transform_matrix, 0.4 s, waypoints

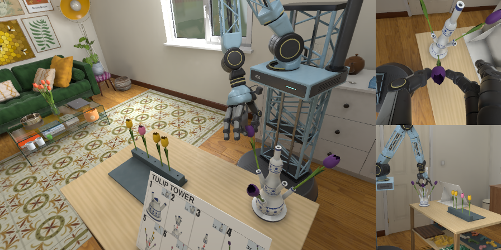R 490 214 287, 10 50 -86, 99 3 13, 28, tips 0 -27 176, 30 95 177, 0 25 178, -30 95 176. Base. Camera 998 709 776, -37 -76 -54, -86 50 -11
matrix: -0.087 0.991 0.102 0.490 0.868 0.025 0.496 0.214 0.489 0.132 -0.862 0.287; gripper: 0.028; thumb: 0.000 -0.027 0.176; index: 0.030 0.095 0.177; middle: 0.000 0.025 0.178; ring: -0.030 0.095 0.176
base: 0.000 0.000 0.000

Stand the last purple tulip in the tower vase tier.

matrix: -0.087 0.991 0.104 0.491 0.868 0.024 0.496 0.218 0.489 0.133 -0.862 0.279; gripper: 0.014; thumb: 0.000 -0.012 0.170; middle: 0.000 -0.001 0.168
